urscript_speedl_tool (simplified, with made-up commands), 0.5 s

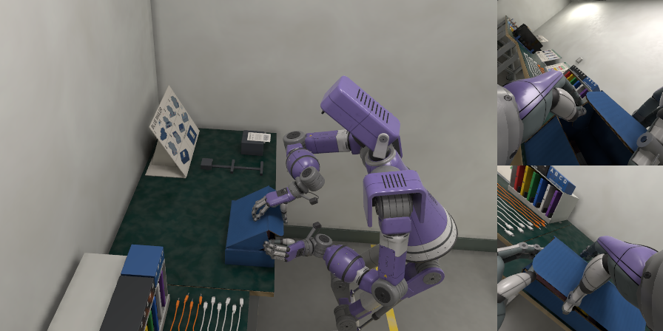R 125 1137 1265, -22 98 -3, -97 -22 -13, 96, tips 16 -15 122, 21 102 125, 4 103 125, -13 104 122. L 116 1169 1174, -97 -8 23, 21 26 94, 0, tips 15 -41 123, 18 -54 123, 4 -51 125, -12 -46 119. Base. Camera 2065, 2 58 82, 100 -4 0

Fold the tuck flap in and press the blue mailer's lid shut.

right: speedl(in_tool([0.000, -0.002, 0.001, -0.02, 0.01, 0.00]), a=5)
right: rq_move(29)
right: set_thumb([-0.001, 0.013, 0.004])
right: set_index([0.000, -0.005, 0.001])
right: set_middle([0.000, -0.001, 0.000])
right: set_ring([0.000, -0.011, 0.000])
left: speedl(in_tool([0.000, 0.000, 0.000, 0.00, 0.00, 0.00]), a=5)
left: rq_move(255)
left: set_thumb([0.002, 0.049, 0.036])
left: set_index([-0.003, -0.017, 0.009])
left: set_middle([-0.001, -0.024, 0.018])
left: set_ring([0.000, 0.000, 0.000])
set_base([0.000, 0.000, 0.000])
